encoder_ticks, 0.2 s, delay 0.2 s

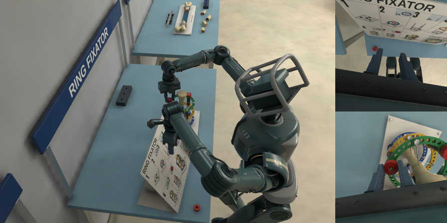R joints 116 47 -110 88 -72 91 99, 504 -275 174, 0 0 -100, -88 -48 0, 28. L joints 139 36 -111 97 -52 96 46, 411 160 302, 0 0 -100, -16 -99 -1, 36. Torso joints 351. Base. Camera 270 914 1245, 15 -71 -69, -98 -18 -3
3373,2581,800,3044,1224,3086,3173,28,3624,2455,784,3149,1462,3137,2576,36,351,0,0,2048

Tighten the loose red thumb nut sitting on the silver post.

3402,2573,755,3042,1248,3065,3762,0,3624,2455,784,3151,1461,3136,2576,36,352,0,0,2048
